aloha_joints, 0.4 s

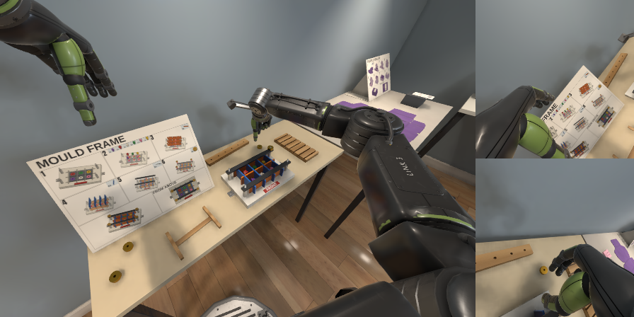R joints 93 36 -95 70 59 -72 69, 660 -277 134, -1 -1 -100, 87 -48 0, 38, tips 15 20 125, 24 74 126, 6 73 125, -10 40 66, -21 39 60. L joints 124 36 -77 101 90 -102 64, 443 130 424, 0 0 -100, -100 0 0, 96, tips 15 12 123, 21 -106 124, 4 -106 125, -13 -107 122, -28 -104 102. Torso joints 355. Base. Camera 101 -19 550, 70 -22 -68, -29 -96 0
[2.168, 0.629, -1.344, 1.756, 1.569, -1.774, 1.123, 1.00, 0.015, 0.012, 0.123, 0.021, -0.106, 0.124, 0.004, -0.106, 0.125, -0.013, -0.107, 0.122, -0.028, -0.104, 0.102, 1.615, 0.627, -1.663, 1.223, 1.031, -1.258, 1.209, 0.40, 0.015, 0.020, 0.125, 0.024, 0.074, 0.126, 0.006, 0.073, 0.125, -0.010, 0.040, 0.066, -0.021, 0.039, 0.060, 0.355, 0.000, 0.000, 0.000]

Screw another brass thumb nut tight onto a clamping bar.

[2.171, 0.647, -1.338, 1.771, 1.575, -1.777, 1.122, 1.00, 0.015, 0.012, 0.123, 0.021, -0.106, 0.124, 0.004, -0.106, 0.125, -0.013, -0.107, 0.122, -0.028, -0.104, 0.102, 1.620, 0.628, -1.662, 1.237, 1.032, -1.270, 1.217, 0.40, 0.015, 0.020, 0.125, 0.024, 0.074, 0.125, 0.007, 0.074, 0.125, -0.010, 0.040, 0.066, -0.021, 0.039, 0.060, 0.355, 0.007, -0.015, -0.001]
